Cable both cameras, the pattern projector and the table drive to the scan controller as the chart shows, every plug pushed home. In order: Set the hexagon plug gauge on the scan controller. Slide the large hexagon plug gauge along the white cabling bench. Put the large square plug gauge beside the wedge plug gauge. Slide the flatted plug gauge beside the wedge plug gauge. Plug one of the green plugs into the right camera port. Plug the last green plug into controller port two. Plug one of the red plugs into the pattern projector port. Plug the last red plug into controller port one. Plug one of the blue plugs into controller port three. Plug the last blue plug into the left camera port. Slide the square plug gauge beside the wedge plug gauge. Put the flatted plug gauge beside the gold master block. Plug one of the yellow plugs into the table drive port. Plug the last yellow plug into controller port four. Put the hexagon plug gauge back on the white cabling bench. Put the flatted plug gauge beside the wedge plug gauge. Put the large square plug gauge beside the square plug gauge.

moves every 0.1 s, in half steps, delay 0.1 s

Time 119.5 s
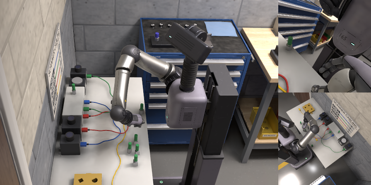C540 R504797546490594534596500529029t513519605i520560605m505560605r492534555e496723585

R518508461e492530465
R508504485500492500500
hold
hold
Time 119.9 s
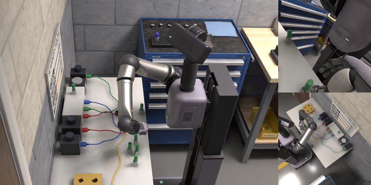C540 R508799536486594532591500541029t513519605i520560605m505560605r492534555e495728576

R495522509
R491546518
R491560518
R494556513
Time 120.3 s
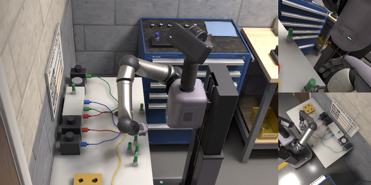C540 R507802538486594532591500542029t513519605i520560605m505560605r492534555e494730577

R499536504
R500518502
hold
Rt500505500i500496500m500496500
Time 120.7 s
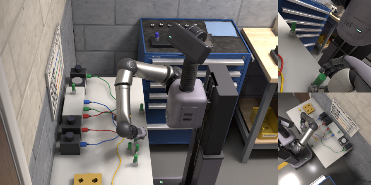C540 R506810539486594532591499542029t513519605i520560605m505560605r492534555e493733576

Rm501495500
Rt500506500i500495500
Rt500505500i500495500m500495500
Rt500505500i500496500m500495500
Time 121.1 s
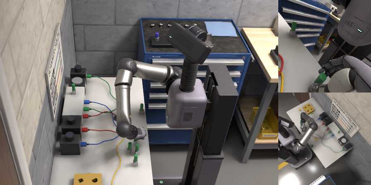C540 R506810540486594532591500542020t513523605i520556605m506556605r492534555e493733576

Rt500505500i500495500m500495500
Rt500505500i500495500m500495500
Rt500501500i500495500m500499500
Rt500505499i500499500m500498499
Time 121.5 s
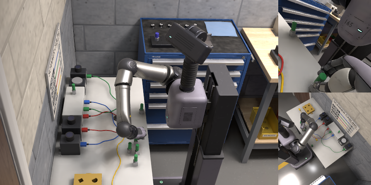C540 R506810539486594532591500542012t513527605i520551605m506551606r492534555e493733576

Rt501511496i499498498m500496497r500500498
Rt501515495i499497498m499494497
Rt501511496m499495498r500500497
R502496500t500510497i499495499m499493498
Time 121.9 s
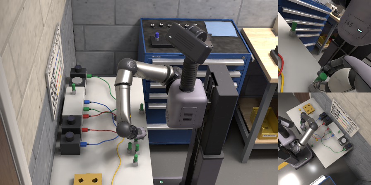C540 R506810539486594532591500542009t513529605i520550605m506551605r492534554e493733576

R510486500r500500498
R520476501r500500498
R537480502e501492508
R549492502r500500498e493506509
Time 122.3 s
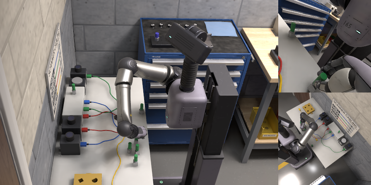C540 R507809540486594532591500542009t513529605i520550605m505551606r492534552e493732576

R545508503t500512496r500500498e490516504
R531518501t500514496i499495498m500493497r500500498
R514516500t500515495i499494498m500492496r500501498
hold
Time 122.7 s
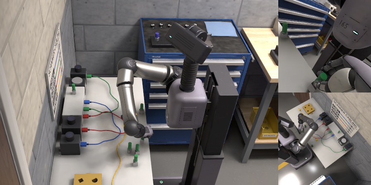C540 R515809540486594532591500542009t513529605i520550605m505551606r492534549e492734577

R502502500
Rr500501499
hold
Rt500511496i499495498m500494497
Rt500504499i500498499m500498499
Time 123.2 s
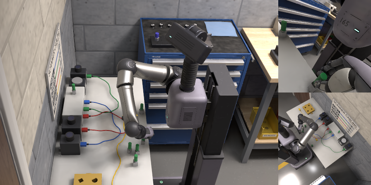C540 R515810540486594532591500542008t513529605i520550605m505551605r492535547e492734577

Rt500499500i500501500m500501500r500499501
Rt500498500i500502500m500502500
Rt500497500i500504500m500503500
Rt500496500i500505500m500504500
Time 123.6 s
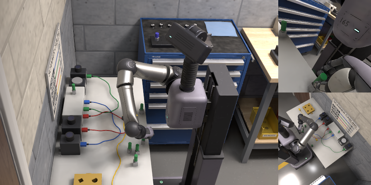C540 R515810540486594532591500542012t513527605i520551605m505552606r492535548e492734577

Rt500491500i500509501m500508500r500499503
Ri500506501m500506500r500499505
Ri500504500
Rt500498500r500500504
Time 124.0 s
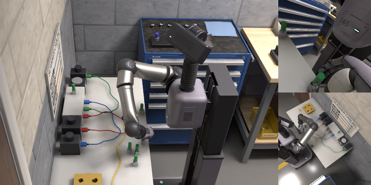C540 R515810540486594532591500542026t513520605i520559606m505559606r492534550e492734577

Rr500500503
hold
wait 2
R500494500
R500482500
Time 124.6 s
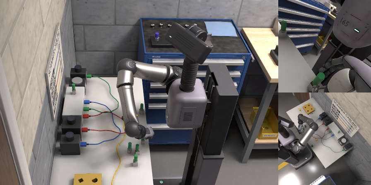C540 R515810540486594532591500542029t512518605i520560605m505560606r492534555e492734577

R500468500500498500500
R502466500500492500500
R500470500500484500500
R500476498500472500500
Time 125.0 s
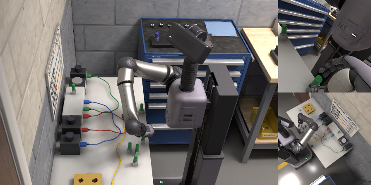C540 R515805540485594532590500543029t512518605i520560605m505560606r492534555e493732578

R497478496500462500500
R497480494500456500500
R495482493500454500500
R493484491500454502500
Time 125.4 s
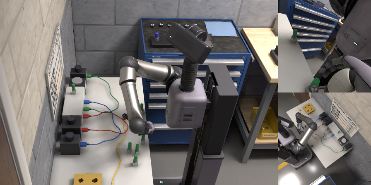C540 R515802540480594529581500558029t512518605i520560605m505560606r492534555e494730575

R490484489500454502500
R488486488500454500500
R486488486500454500500
R483490484500454500500
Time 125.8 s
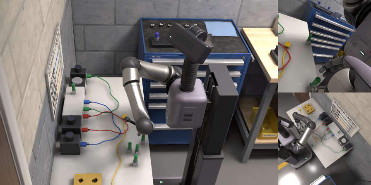C540 R513799538471594521558500581029t512518605i520560605m505560606r492534555e497729572

R481490483500454500500
R481492481500454500500
R479494481500454500500e514488488
R479498483500454502500e522476488
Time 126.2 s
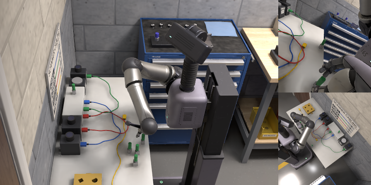C540 R509797534467594511533500595029t512518605i520560605m505560606r492534555e498728570

R479498483500454502500
R481500485500454500500
R483500484500454500500
R484502488500454500500
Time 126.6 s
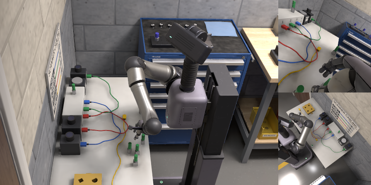C540 R506797531465594503508500600029t512518605i520560605m505560606r492534555e501725568

R486502490500456500500
R489504492500456500500
R491504491500454500500
R493506495498456500500
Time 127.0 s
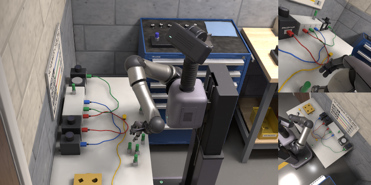C540 R503797528466594492476499597029t512518605i520560605m505560606r492534555e501724569

R495506497500460500500
R498504498500472500500
hold
R500500500
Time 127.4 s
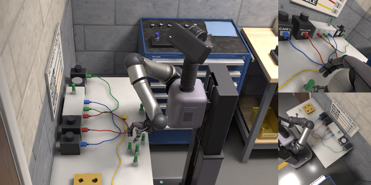C540 R502798527469594484453500588029t512518605i520560605m505560606r492534555e500723572

hold
hold
R493524497
R487548496
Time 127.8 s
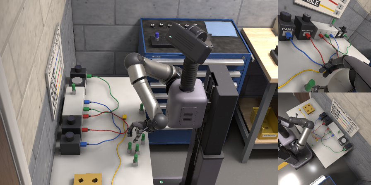C540 R501799527469594483451500587029t512518605i520560605m505560606r492534555e500723572

R487562494
R491556497
R498536498
hold
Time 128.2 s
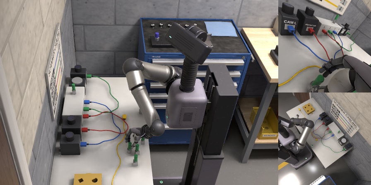C540 R499809527469594483451500587029t512518605i520560605m505560606r492534555e499727569

hold
Rt500506500i500496500m500495500
Rt500507500i500495500
Ri500495500m501494500
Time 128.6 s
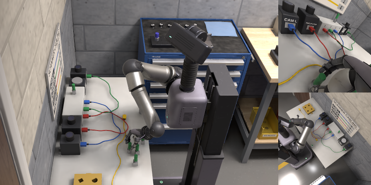C540 R499810527469594483451500587025t513520605i520558605m505558606r492534555e499728568

Rt500506500i500495500m501494500
Rt500506500i500495500m500494500
Rt500506500i500495500m500494500
Rt500502499i500495500m500495499
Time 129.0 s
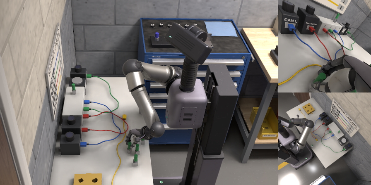C540 R499810527469594483451500587012t513527605i520552605m505552606r492534555e499728568

Rt500505498i500499499m500497498
Rt501511496i499497498m499496497r500500499
Rt502517494i499496498m499494497r500500497
R498496498i499495498
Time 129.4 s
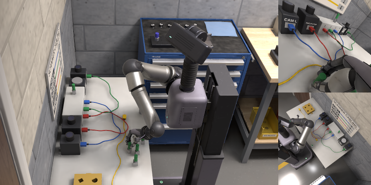C540 R499810527469594483451500587010t513528605i520551605m505551605r492534555e499728568

R487484494i499494498m500493497
R470472487t501513496m500492497r500500498
R443466474r500500498
R419470462r500500498
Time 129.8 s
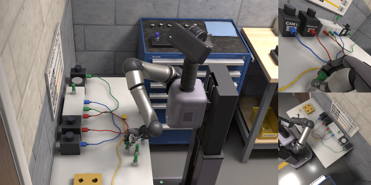C540 R496807525469594483451500587009t513529604i520551605m505551605r492534552e499728569

R399478453
R391488448r500500498
R391496448
R391504448
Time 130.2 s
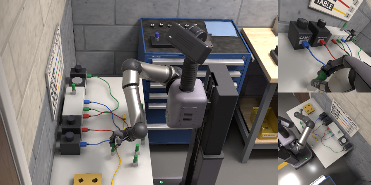C540 R478804517470594484451500587009t513529604i520551605m505551606r492534549e498729569

R397514451t500514495r500501499
R408522456
R434528468e492552475
R460528480e488552486
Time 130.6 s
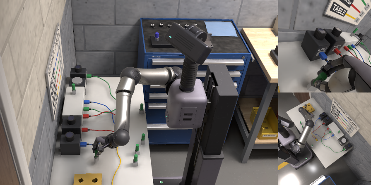C540 R460806508470594484451500587009t513529604i520551605m505551606r492534548e497737564

R482520491m500492496r500501499
hold
hold
hold
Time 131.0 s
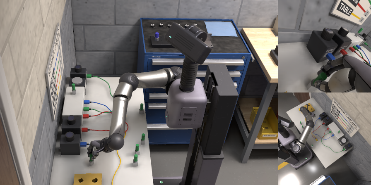C540 R456810506470594483451500587009t513529604i520551605m505551606r492535547e495743562

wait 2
Rt500507498i499497499m500496498
Rt500499500i500499500m500499500
Rt500498500i500502500m500501500
Rt500498500i500503500m500503500
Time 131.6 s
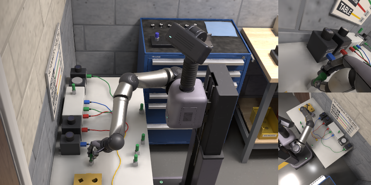C540 R456810506469594483451500587010t513529605i520551605m506551606r492535547e495743562

Rt500497500i500504500m500504500
Rt500492500i500508500m500508500r500499502
Rr500499504
Rr500498505
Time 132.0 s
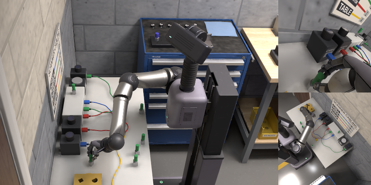C540 R456810506469594483451500587018t512524605i520555605m506556606r492535548e495743562

Rr500499505
Rr500500504
Rr500500503
hold
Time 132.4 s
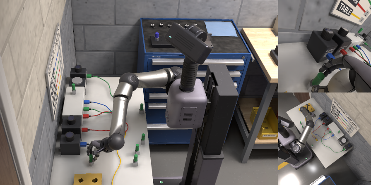C540 R456810506469594483451500587029t512519605i520560605m506560606r492534553e495743562

R500490500
R500474500
R505464503500504500500t500497500i500502501m500502500
R513468508500512500500
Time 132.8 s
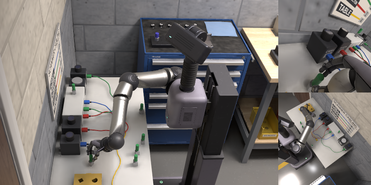C540 R456808506469594483451500587029t512519605i520560605m506560606r492534555e495743562

R523476515500524500500
R528482524500534500500i500501500
R532484535500542500500
R534486547500546500500
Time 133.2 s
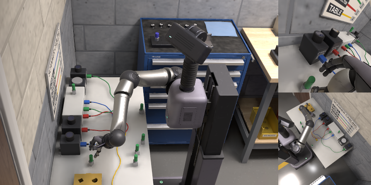C540 R459803509468594487462500593033t512516605i520562606m506562606r492534555e496740562

R535488553500546500500
R533490558500546498500
R534492559500546498500e494484525
R532492560500548498500e498476525
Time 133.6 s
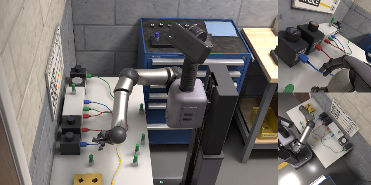C540 R465801518465594496490501599034t512516605i520563606m506562606r492534555e495739566

R532494560500548500500e498476527
R530494560502546500500e502470526
R530496562502546498500e503470530
R530496562500546498500e501472532
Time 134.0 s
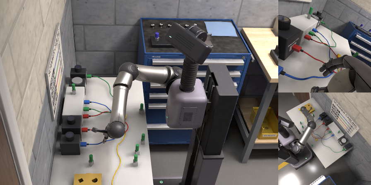C540 R470800529466594506519501598034t512516605i520563606m506562606r492534555e494734571

R530498562500548498500e503470534
R528498562500548498500e504470536
R526498563500546498500
R526498563500546500500
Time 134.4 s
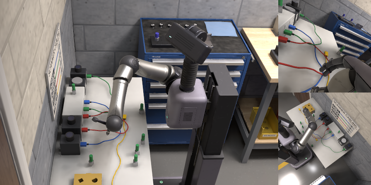C540 R476800541470594515547501588034t512516605i520563606m506562606r492534555e495728577

R528498562500546500500
R526498563500546498500
R526498563500546498500
R526500563500546498500
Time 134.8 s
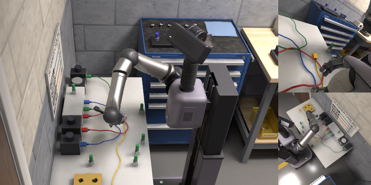C540 R480800553475594523570501571034t512516605i520563606m506562606r492534555e494725586

R526500563500546498500
R524500563500548498500
R524502561502548498500e504504574
R523502559502546498500e506508576
